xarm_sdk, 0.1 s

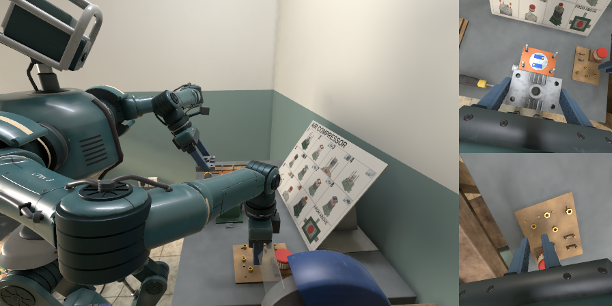R 516 -183 63, 0 0 -100, 11 99 0, 22. L 389 69 199, 50 0 -86, -1 -100 0, 83. Base. Camera 432 -598 497, 4 92 -38, 100 -5 -1
right.set_servo_cartesian([515.8, -183.1, 62.7, 180.0, -0.2, 173.6])
right.set_gripper_position(170)
left.set_servo_cartesian([388.6, 69.5, 198.8, -180.0, -30.2, -0.4])
left.set_gripper_position(645)
base.move(0.0, 0.0, 0.0)

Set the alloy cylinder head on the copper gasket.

right.set_servo_cartesian([515.7, -183.2, 62.8, 179.9, -0.2, 173.6])
left.set_servo_cartesian([389.9, 68.9, 199.9, -180.0, -30.3, -0.4])
left.set_gripper_position(590)
